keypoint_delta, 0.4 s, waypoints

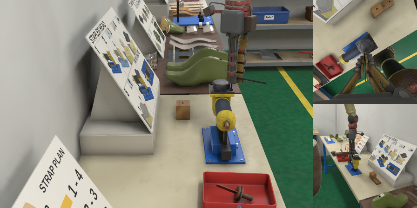R 194 364 1042, -1 100 0, 56 1 83, 3. Base. Camera 1355, -1 39 92, 100 3 0

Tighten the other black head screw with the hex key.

R499503499500500506500500494 B500500500
